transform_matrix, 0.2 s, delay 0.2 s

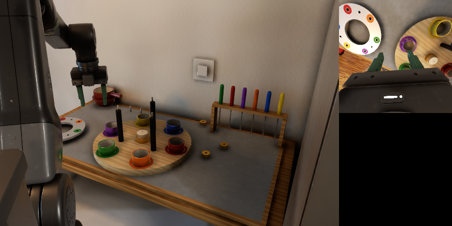R 562 -91 156, 8 -1 -100, -9 -100 1, 63. Base. Camera -337 -146 511, 88 -21 -42, -23 -97 -1
matrix: 0.993 -0.093 0.075 0.562 -0.092 -0.996 -0.013 -0.091 0.076 0.006 -0.997 0.156; gripper: 0.063
base: 0.000 0.000 0.000

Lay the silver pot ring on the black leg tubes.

matrix: 0.999 -0.030 0.018 0.618 -0.030 -1.000 -0.003 -0.036 0.018 0.002 -1.000 0.094
